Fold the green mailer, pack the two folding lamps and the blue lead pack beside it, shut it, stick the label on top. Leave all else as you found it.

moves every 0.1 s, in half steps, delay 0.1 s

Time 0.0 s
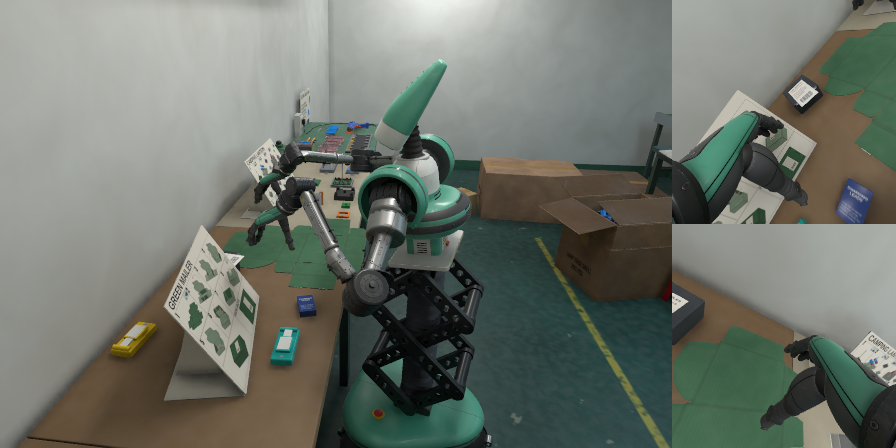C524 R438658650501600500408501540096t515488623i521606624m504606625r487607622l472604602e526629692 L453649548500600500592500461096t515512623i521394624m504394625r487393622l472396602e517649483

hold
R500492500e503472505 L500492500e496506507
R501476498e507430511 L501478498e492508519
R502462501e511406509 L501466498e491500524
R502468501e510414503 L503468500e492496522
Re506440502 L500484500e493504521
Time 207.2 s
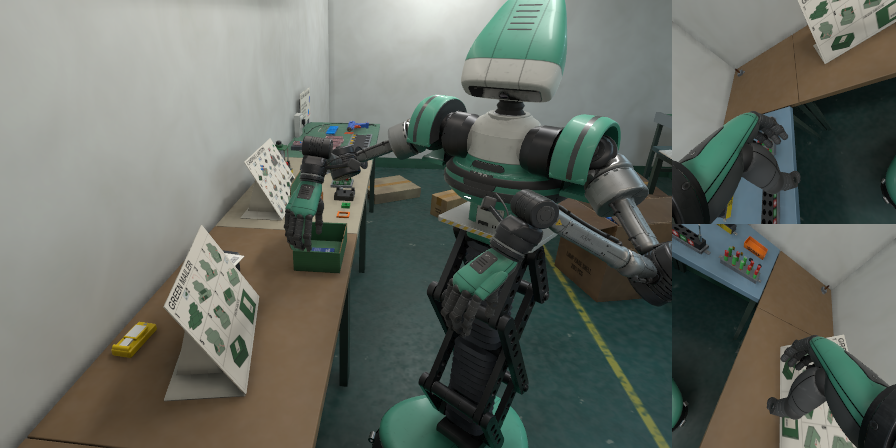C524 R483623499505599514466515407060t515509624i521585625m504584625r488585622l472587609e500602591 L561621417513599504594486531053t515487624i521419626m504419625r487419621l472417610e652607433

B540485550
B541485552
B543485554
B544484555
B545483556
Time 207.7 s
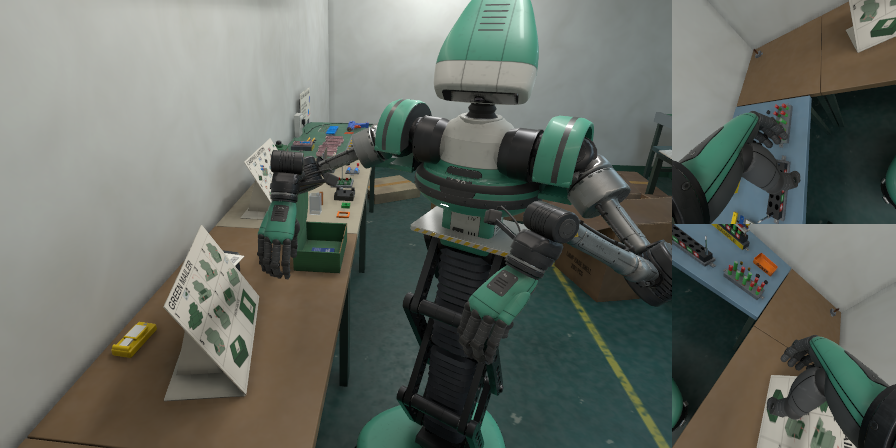C524 R471623466502599515485515402060t515509624i521585625m504584625r488585622l472587609e471602560 L564621400512599507587486548053t515487624i521419626m504419625r487419621l472417610e650607434

B545483556
B545484556
B545484556
B544484555
B543485554
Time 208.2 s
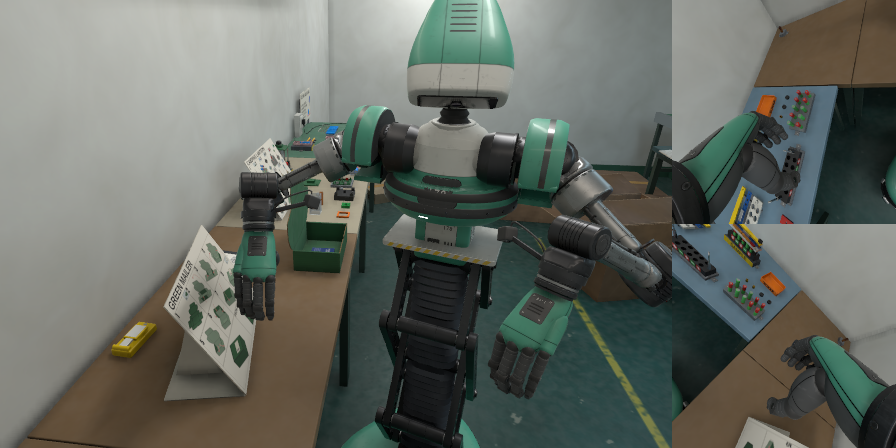C524 R467623428499599515505515401060t515509624i521585625m504584625r488585622l472587609e447602521 L570622383510599509575486565053t515487624i521419626m504419625r487419621l472417610e648607433

B541485551
B539486549
B536486546
B534487543
B531488538
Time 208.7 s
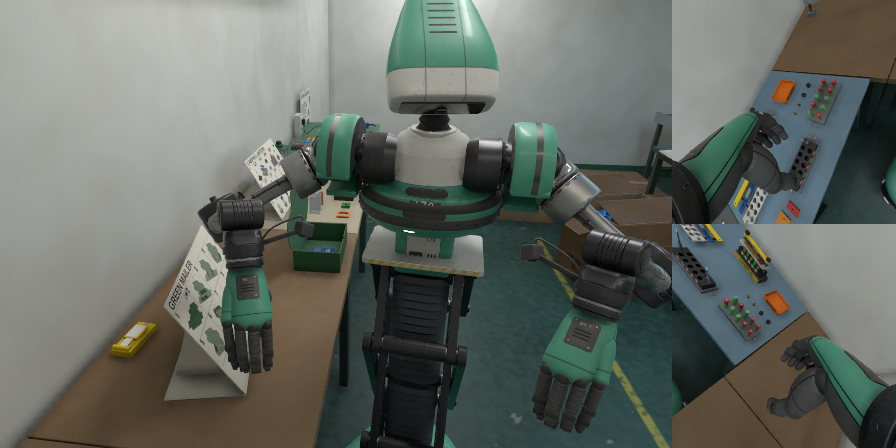C524 R469623396497599515522515404060t515509624i521585625m504584625r488585622l472587609e434602484 L579622370509599511563486577053t515487624i521419626m504419625r487419621l472417610e647607433

B527490534
B524491530
B520492526
B516493520
B512495515
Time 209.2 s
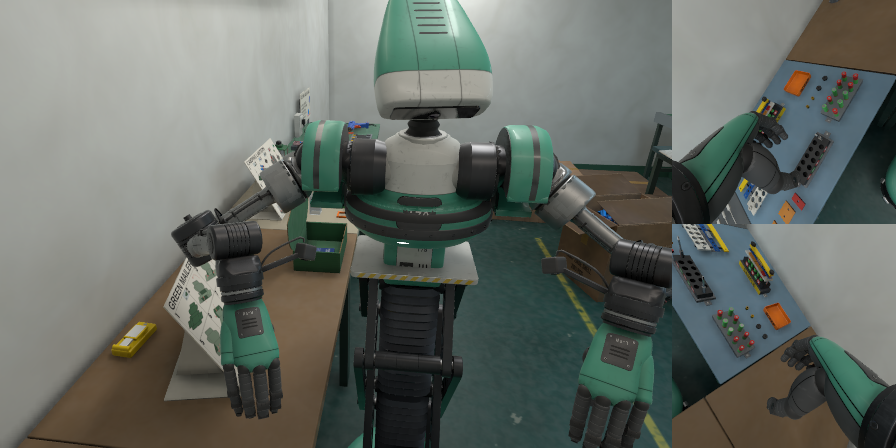C524 R473623378495599515532515406060t515509624i521585625m504584625r488585622l472587609e429602461 L585622363508599512554486583053t515487624i521419626m504419625r487419621l472417610e646607433

B508497510
hold
hold
hold
hold
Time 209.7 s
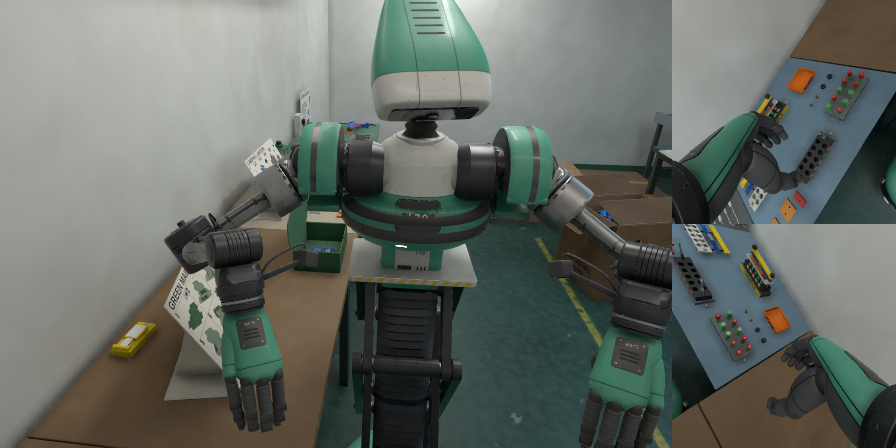C524 R474623375495599514533515407060t515509624i521585625m504584625r488585622l472587609e428602457 L586622362507599512553486584053t515487624i521419626m504419625r487419621l472417610e646607433

hold
hold
R455504517505522507500t500496500i500504500m500504500r500504500l501501500
R408506539510546513500t500494500i500505500m500505500r500505500l501502500
R384508549512556517500
